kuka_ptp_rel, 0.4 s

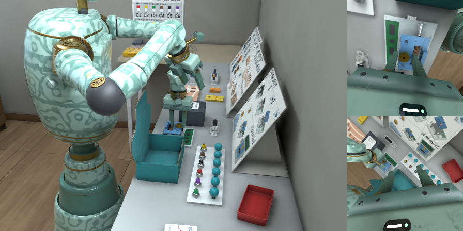R joints 86 66 -59 126 -117 95 -14, 442 -220 319, 37 37 -85, 71 -71 0, 60. L joints 94 7 -113 95 -116 78 -38, 403 -13 61, 1 0 -100, -97 25 -1, 37. Torso joints 365. Base. Camera 352 -1306 721, 2 90 -43, 100 -2 0

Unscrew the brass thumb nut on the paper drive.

R: PTP_REL {A1 -0.02, A2 0.05, A3 0.02, A4 0.02, A5 0.03, A6 -0.02, A7 -0.01}
L: PTP_REL {A1 3.82, A2 -2.22, A3 -4.56, A4 -0.18, A5 5.79, A6 -5.25, A7 -45.94}
